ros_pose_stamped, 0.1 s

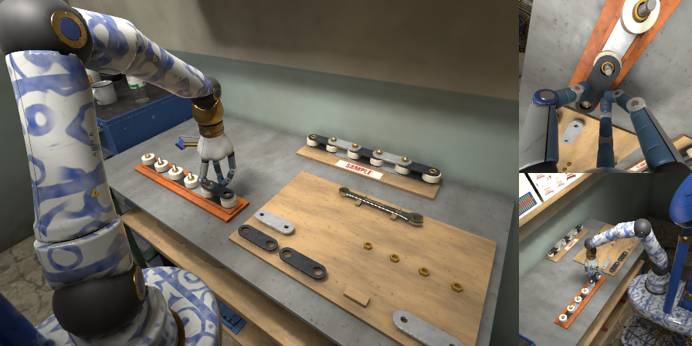R 440 165 71, 1 0 -100, 100 1 1, 15, tips 0 -34 146, 4 4 148, -5 4 147. Base. Camera 29 -342 542, 61 54 -58, 63 -78 -7
pose: {position: {x: 0.4404, y: 0.1646, z: 0.0710}, orientation: {x: 0.702, y: 0.712, z: 0.004, w: 0.002}}
gripper: {position: 0.0147}
thumb: {thumb_x: 0.0000, thumb_y: -0.0340, thumb_z: 0.1464}
index: {index_x: 0.0044, index_y: 0.0037, index_z: 0.1478}
middle: {middle_x: -0.0050, middle_y: 0.0038, middle_z: 0.1474}
base: {forward: 0.0000, left: 0.0000, turn_left: 0.000}

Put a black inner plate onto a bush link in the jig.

pose: {position: {x: 0.4405, y: 0.1648, z: 0.0667}, orientation: {x: 0.702, y: 0.712, z: 0.004, w: 0.001}}
gripper: {position: 0.0325}
thumb: {thumb_x: 0.0000, thumb_y: -0.0036, thumb_z: 0.1328}
index: {index_x: -0.0307, index_y: -0.0177, index_z: 0.1130}
middle: {middle_x: 0.0292, middle_y: -0.0165, middle_z: 0.1137}
base: {forward: 0.0000, left: 0.0001, turn_left: 0.000}
